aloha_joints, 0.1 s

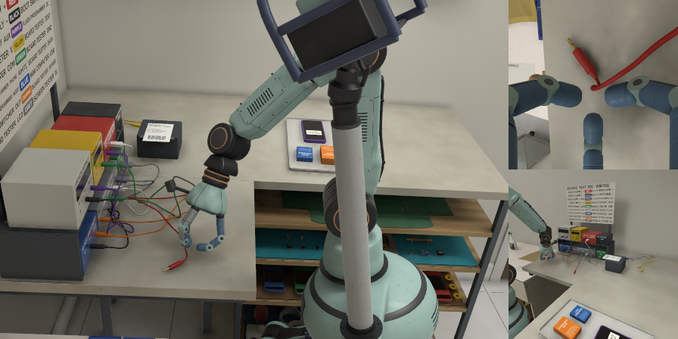R joints -14 -13 140 50 34 78, 282 195 886, 14 53 -84, -22 -81 -55, 23, tips 0 -19 133, 17 10 133, -17 10 133. Torso joints 114. Base. Camera -117 1117 1683, 24 -83 -51, -95 -31 6
[-0.250, -0.219, 2.446, 0.878, 0.600, 1.358, 0.16, 0.000, -0.019, 0.133, 0.017, 0.010, 0.133, -0.017, 0.010, 0.133, 0.114, 0.000, 0.000, 0.000]

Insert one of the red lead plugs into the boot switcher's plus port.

[-0.276, -0.170, 2.451, 0.941, 0.550, 1.300, 0.16, 0.000, -0.019, 0.133, 0.017, 0.010, 0.133, -0.017, 0.010, 0.133, 0.114, 0.000, 0.000, 0.000]
